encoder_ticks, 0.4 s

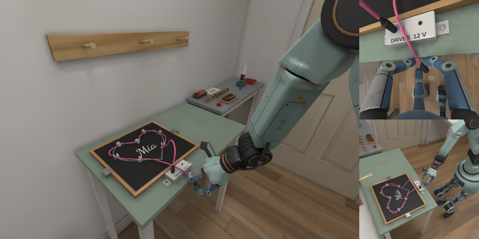R joints 21 13 142 118 31 -5, 394 -50 773, 55 23 -80, -46 -72 -52, 19, tips 0 -16 145, 16 9 146, -15 9 146. Torso joints 129. Base. Camera 171 307 1271, 56 -66 -50, -75 -66 3
2282,2197,3661,3388,2405,1988,19,0,-16,145,16,9,146,-15,9,146,129,0,0,2048

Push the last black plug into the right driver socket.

2263,2187,3661,3397,2393,1996,22,0,-21,147,16,9,146,-16,9,146,129,0,0,2048
